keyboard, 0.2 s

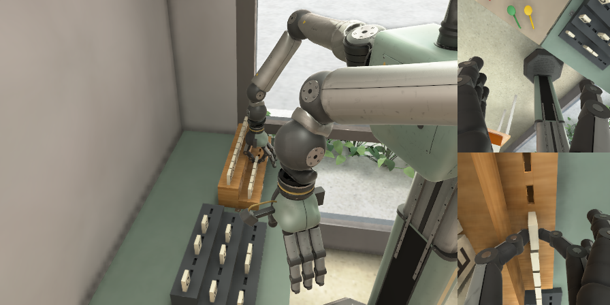R 94 928 1249, 1 100 1, 98 -1 -19, 6, tips 0 -13 144, 23 77 145, 0 11 146, -23 78 145. L 99 546 456, 0 100 0, -31 0 95, 126, tips 0 76 145, 23 -74 147, 0 -74 147, -23 -74 147. Base. Camera 1796, -1 58 82, 100 2 0

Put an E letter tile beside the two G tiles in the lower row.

R> z2 thumb 0 -11 4 middle 0 18 8
